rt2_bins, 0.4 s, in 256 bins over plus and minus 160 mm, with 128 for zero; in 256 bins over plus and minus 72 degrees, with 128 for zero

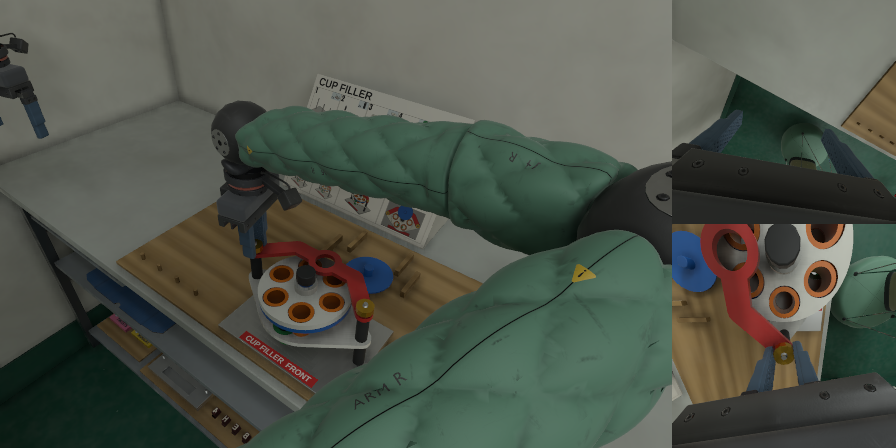R 647 -156 159, 0 0 -100, -100 6 0, 25. L 713 405 237, 0 0 -100, 0 -100 0, 110. Base. Camera 167 -450 647, 75 24 -62, 33 -94 4

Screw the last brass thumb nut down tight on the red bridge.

0 128 128 128 128 128 128 171 128 128 128 128 128 128 0 128 128 128
